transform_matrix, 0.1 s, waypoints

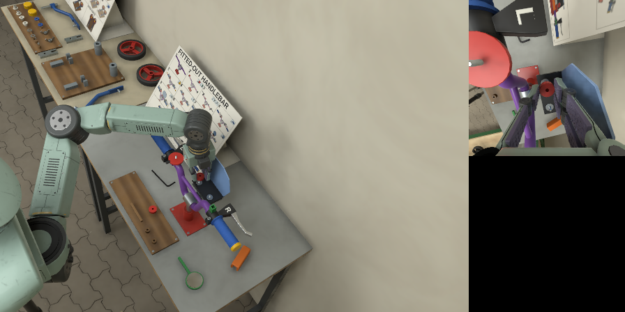R 722 62 184, 11 0 -99, 98 -17 11, 25. Base. Camera 256 -554 1263, 44 45 -78, 82 -56 14
matrix: 0.166 0.980 0.108 0.722 0.986 -0.167 0.000 0.062 0.018 0.106 -0.994 0.184; gripper: 0.025
base: 0.000 0.000 0.000

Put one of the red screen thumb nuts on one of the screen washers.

matrix: 0.165 0.979 0.119 0.720 0.986 -0.168 0.015 0.061 0.035 0.115 -0.993 0.176; gripper: 0.000
